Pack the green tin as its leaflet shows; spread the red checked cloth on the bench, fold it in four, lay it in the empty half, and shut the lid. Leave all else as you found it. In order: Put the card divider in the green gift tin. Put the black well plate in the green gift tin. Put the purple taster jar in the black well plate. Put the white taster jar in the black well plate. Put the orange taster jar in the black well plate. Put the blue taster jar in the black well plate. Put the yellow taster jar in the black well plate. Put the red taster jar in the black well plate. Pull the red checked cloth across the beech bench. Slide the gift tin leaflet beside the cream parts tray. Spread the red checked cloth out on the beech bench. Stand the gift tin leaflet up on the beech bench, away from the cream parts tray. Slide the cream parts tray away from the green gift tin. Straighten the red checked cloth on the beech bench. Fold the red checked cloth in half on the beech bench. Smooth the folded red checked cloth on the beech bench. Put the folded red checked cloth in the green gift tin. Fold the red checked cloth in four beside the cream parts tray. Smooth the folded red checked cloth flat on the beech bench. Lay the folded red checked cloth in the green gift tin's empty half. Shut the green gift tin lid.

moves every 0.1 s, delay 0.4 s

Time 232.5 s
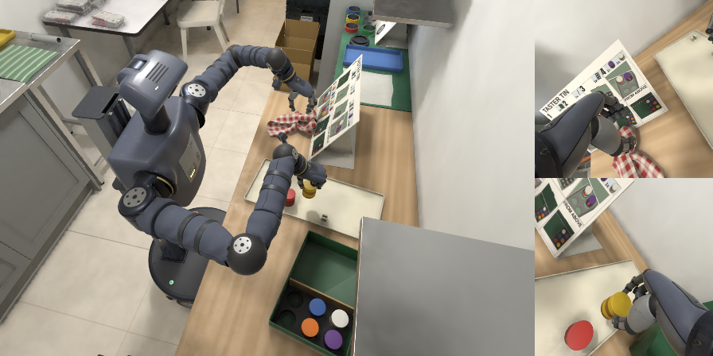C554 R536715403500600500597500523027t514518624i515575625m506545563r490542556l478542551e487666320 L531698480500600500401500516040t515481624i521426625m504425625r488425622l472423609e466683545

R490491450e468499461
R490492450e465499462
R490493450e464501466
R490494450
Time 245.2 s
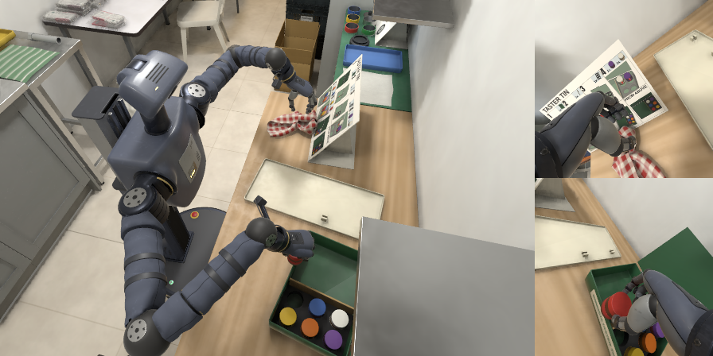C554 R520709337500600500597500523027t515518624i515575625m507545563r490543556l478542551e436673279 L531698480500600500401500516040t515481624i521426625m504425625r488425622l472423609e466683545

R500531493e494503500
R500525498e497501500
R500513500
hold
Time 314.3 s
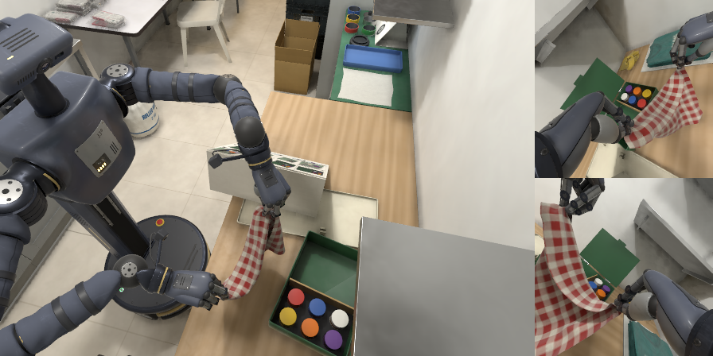C554 R472692305551586491585449488000t515541625i524546624m507549626r489543556l478542551e362659263 L500675355502600497448503585000t512461625i526454624m507448626r490457556l478458551e468652451

R522482489499488514500 L513495503500489500500
R521483490499488515500 L513495502500490499500
R521483490499488515500 L511496501500491499500
R520484491499488514500 L510497501500492500500
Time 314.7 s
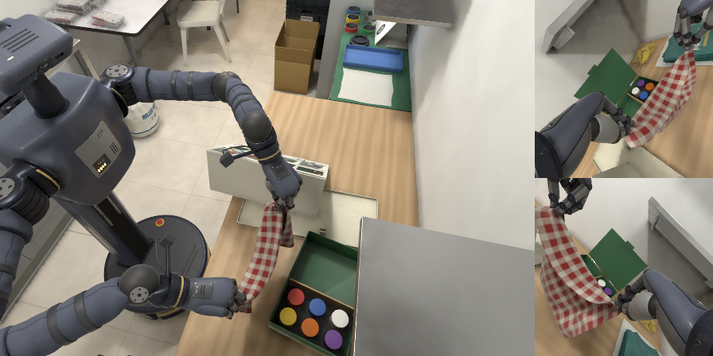C554 R482680298533594497594467503000t515542625i524546624m508549626r489543556l478542551e369649264 L508672357502600497435503576000t512461625i526454624m507448626r490457556l478458551e468650450

R516487493500491510500 L507498501500494500500
R511491495500494507500 L504499501500496500500
R505496497499497504500 L501499500
R501498499
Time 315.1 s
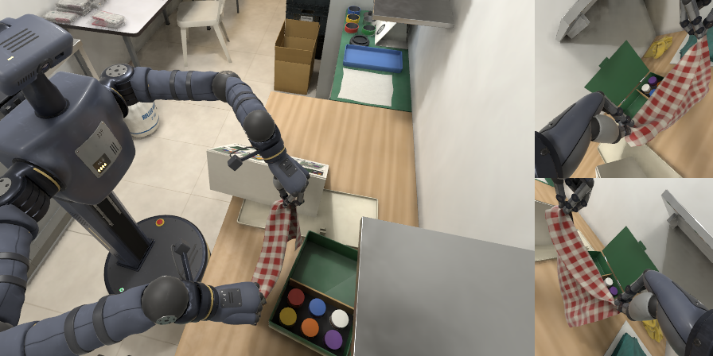C554 R491673293512599500597488520000t515542625i524546624m507549626r489543556l478542551e383642268 L513670358503600497425504566000t512461625i526454624m507448626r490457556l478458551e468647448

R499500500500500500500
R499500500
hold
hold
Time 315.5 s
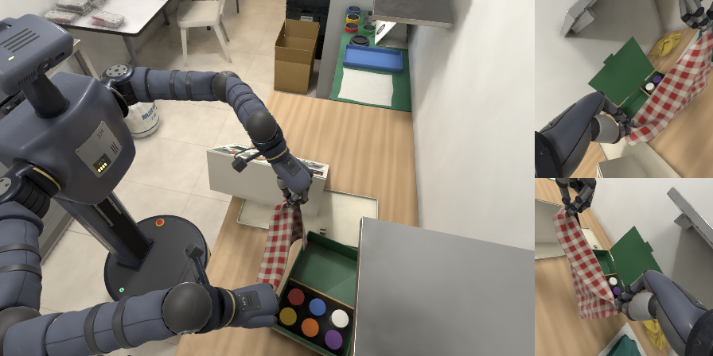C554 R494669292503600501596497528000t515542625i524546624m508549626r489543556l478542551e393640273 L515670358502600498422503562000t512461625i526454624m507448626r490457556l478458551e468647447

hold
hold
hold
hold
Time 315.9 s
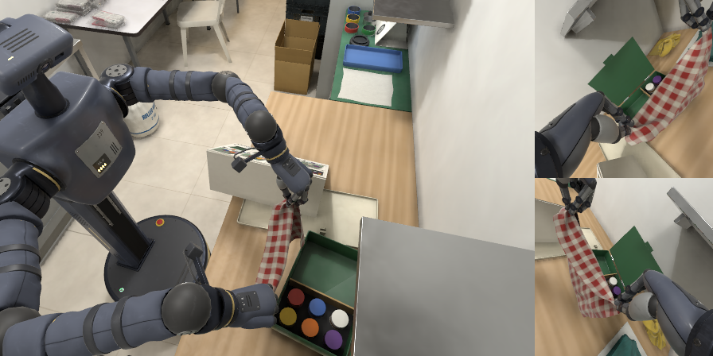C554 R494669292503600501596497528000t515542625i524546624m508549626r489543556l478542551e393640273 L515670358503600498422504562000t512461625i526454624m507448626r490457556l478458551e468647447

hold
hold
hold
hold
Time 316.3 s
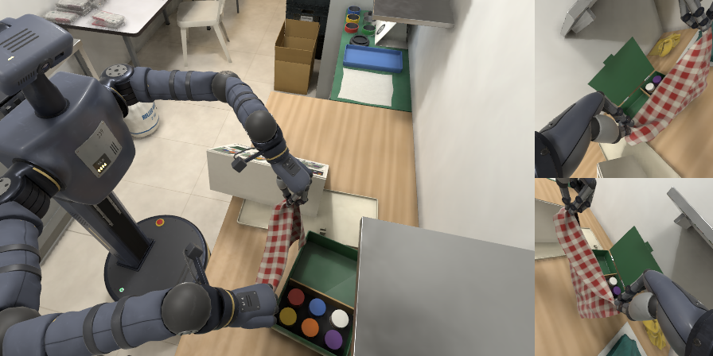C554 R494669292503600501596497528000t515542625i524546624m508549626r489543556l478542551e393640273 L515670358503600498422504562000t512461625i526454624m507448626r490457556l478458551e468647447

hold
hold
hold
hold
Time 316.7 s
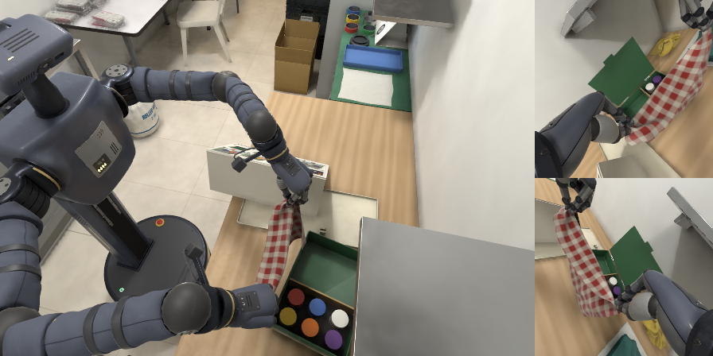C554 R494670292503600501596497528000t515542625i524546624m508549626r489543556l478542551e393640273 L515670358503600498422504562000t512461625i526454624m507448626r490457556l478458551e468647447

hold
hold
hold
hold
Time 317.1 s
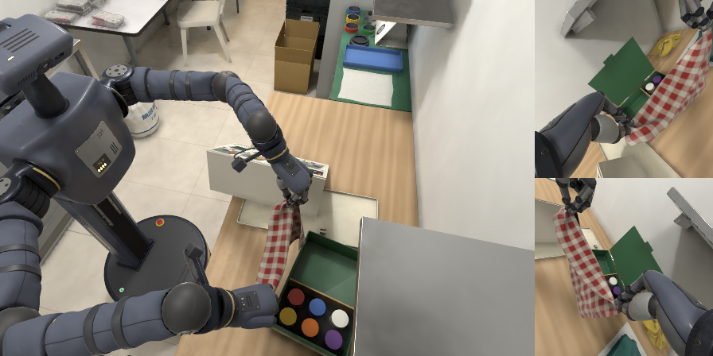C554 R494670292503600501596497528000t515542625i524546624m507549626r489543556l478542551e393640273 L515670358503600498422504562000t512461625i526454624m507448626r490457556l478458551e468647447

hold
Rm497485491
hold
hold
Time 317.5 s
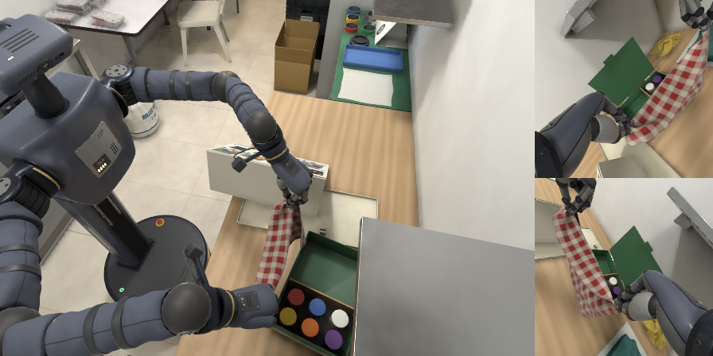C554 R494670292503600501596497528000t516542625i524547625m507549626r489543556l478542551e393640273 L515670358503600498422504562000t512461625i526454624m507448626r490457556l478458551e468647447

hold
hold
hold
hold
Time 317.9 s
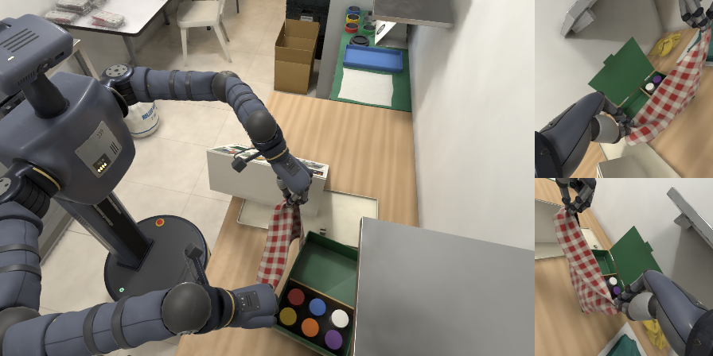C554 R494669292503600501596497528000t516543624i524547625m506548626r489543556l478542551e393640273 L515670358503600498422504562000t512461625i526454624m507448626r490457556l478458551e468647447

hold
hold
hold
hold
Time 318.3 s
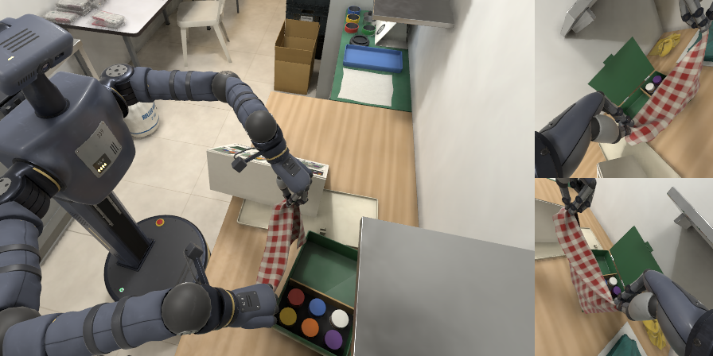C554 R494670292503600501596497528000t516543624i525548625m506548626r489543556l478542551e393640273 L515670358503600498422504562000t512461625i526454624m507448626r490457556l478458551e468647447

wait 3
R500500500503502500500 L499500501497498501500
R499500499506504500500 L499500502494495503500
R498500498510507500500 L500500503490492504500
R498499498513509500500e494501496 L500499503487490505500
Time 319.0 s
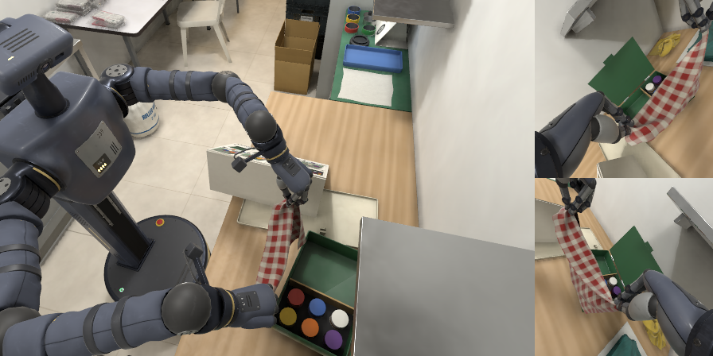C554 R494669292503600501596497528000t516543624i525548625m506548626r489543556l478542551e393640273 L515670358503600498422504562000t512461625i526454624m507448626r490457556l478458551e468647447

R498500498514510501500 L499500504486489506500
R497500498514511501500 L498500504486489507500
R497501497515511501500 L498501504486489507500e499510517
R497501497515510500500 L498501504486489506500e499511515
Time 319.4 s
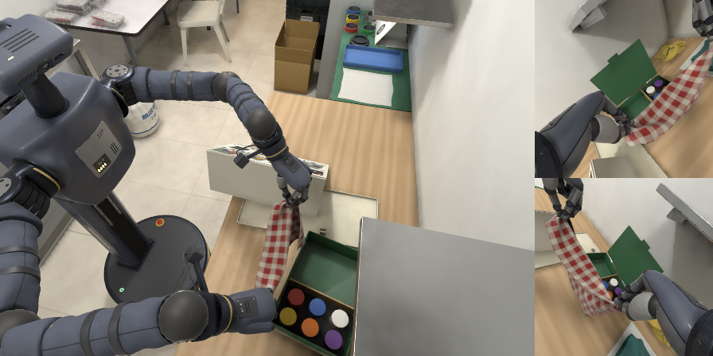C554 R494670291504599512598494520000t516543624i525548625m506548626r489543556l478542551e392641272 L514670358499599487417506555000t512461625i526454624m507448626r490457556l478458551e468649449

R497501497515510500500 L498501504486489506500e498515514
R497500498515511501500 L499501504486489506500e497515515
R497501499514511501500 L498501504486489506500
R497501499514510501500 L498501503486489506500
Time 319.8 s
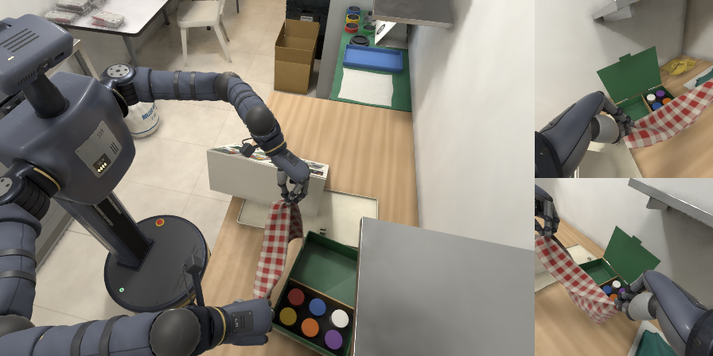C554 R493670291506595532600493503000t516543624i525548625m506548626r489543556l478542551e389642270 L514670359494594466408508539000t512461625i526454624m507448626r490457556l478458551e468654456

R497501498514510500500 L498501503486490506500
R498501497514510500500 L498501503486490506500
R498501499511508501500 L498502503489492505500
R498500500508505501500 L499501502492494503500
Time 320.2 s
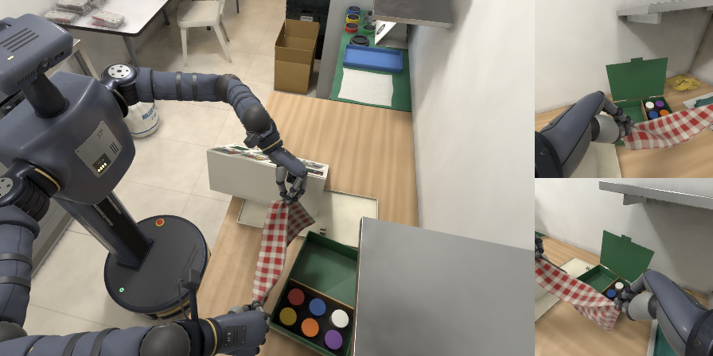C554 R492670291511586550599495486000t516543624i525547625m506549626r489543556l478542551e384645268 L513670360493584446403506522000t512461625i526454624m507448626r490457556l478458551e467660462

R499500500504503500500 L499500501496497502500
hold
hold
hold
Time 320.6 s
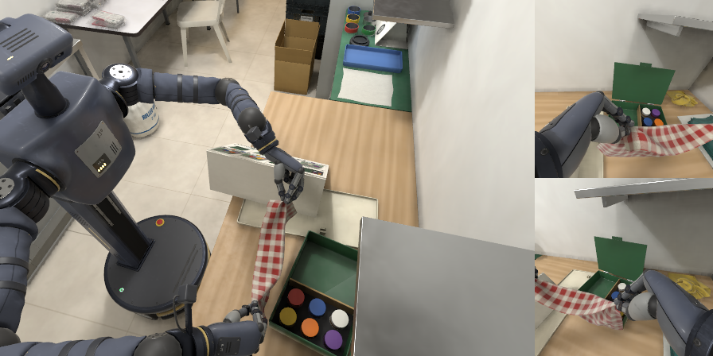C554 R491670291518576563596500473000t516543624i524547625m506549626r489543556l478542551e380648267 L512670360495572431400501508000t512461625i526454624m507448626r490457556l478458551e465667466

hold
hold
L500500500
hold
